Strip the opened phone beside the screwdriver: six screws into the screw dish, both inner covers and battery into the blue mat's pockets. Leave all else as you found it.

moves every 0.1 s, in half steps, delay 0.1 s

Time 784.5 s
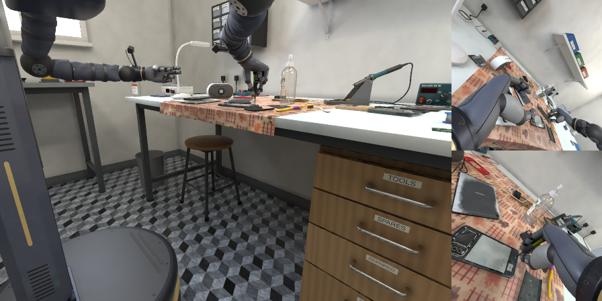C517 R526508473513598514572481567004t515537624i524556626m506555625r490543556l479541551e510458369 L442486520585500447447500415035t515478624i524428625m506428625r490460566l478461559e330483471

Rt502506499i499494498r500500501l500500501
R500500500t502508498i499493498
R498498499t502511496i498491497m500497498
Rt502509497i498492497r499500499l500500499
Rt502504499i498495498m500499499r499500500
Rr500499501l501500501
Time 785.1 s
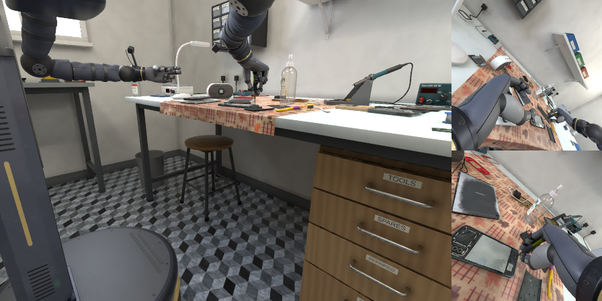C517 R526508472513598514572481567004t515537624i524556626m506555625r490543557l478541552e510458368 L442486520585500447447500415035t515478624i524428625m506428625r490460566l478461559e330483471

Rt502506499i498494498
R500502500t502507498
R500504500
R500504500t501505498
Rt501506498
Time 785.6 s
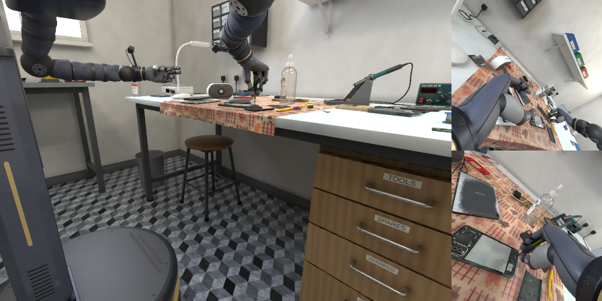C517 R526508472513598514572481567004t515536624i524556626m506556625r490542558l479541553e510458369 L442486520585500447447500415035t515478624i524428625m506428625r490460566l478461559e330483471

Ri499493498m500498500
Rt502510497i499492497m500497499r500501499l500500499
Rt502512497i498491497m500496499
Rt502510497m500497499r500501498
Rt502509497i498492497
Rt501506498i499494497m500499499
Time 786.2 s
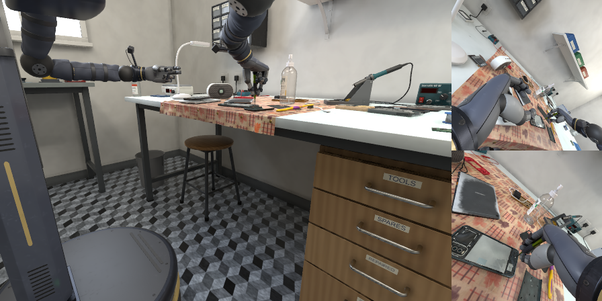C517 R526508472513598514572481567004t515537624i524556626m506555626r490543557l478541552e510458369 L442486520585500447447500415035t515478624i524428625m506428625r490460566l478461559e330483471

Rt501504499i499495498r499500500
Rr500499502l500500501
Rt502507498i498493498m500498499
Rt502510497m500497499r500500501
Rr500501499l500500499
Rt502509497r500501498
Rt502507498m500498500
R498500499
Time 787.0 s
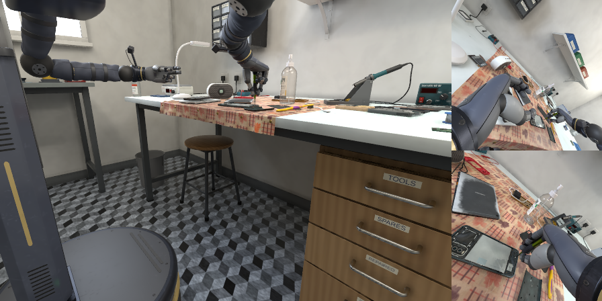C517 R526508472513598514572481567004t515537624i524556626m506555625r490543557l478541552e510458369 L442486520585500447447500415035t515478624i524428625m506428625r490460566l478461559e330483471

R498498499t501506498
Rt501505499i498494498m500499499
Rt501504499i498495498r500499502l501500501
Rt501504499r500499503l501499502
Rl501499503
R500502500
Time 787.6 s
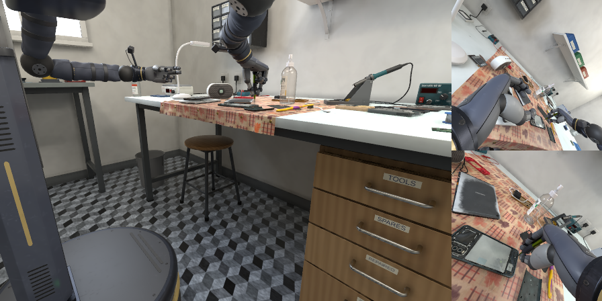C517 R525508472513598514572481567005t515536624i524556626m506555625r490542558l478541552e510458368 L442486520585500447447500415035t515478624i524428625m506428625r490460566l478461559e330483471

R500504500
Rt501505499
R500504500t502507498i499494498
Rt502508498m500498499r500500499l500501499
Ri499493498r499500498l500501498
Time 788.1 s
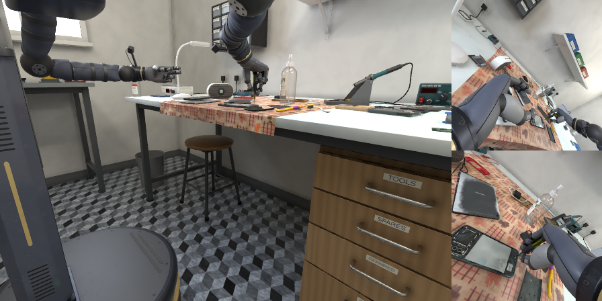C517 R525508472513598514572481567005t515536624i524556626m506555625r490542560l479540554e510458368 L442486520585500447447500415035t515478624i524428625m506428625r490460566l478461559e330483471

hold
Rt501507498r500501498
Rt501505498i498495498m500499500
Rr500500501
Rt501504499l500500501
Rt501507498i499494498
Rt502511497i499492498m500497499
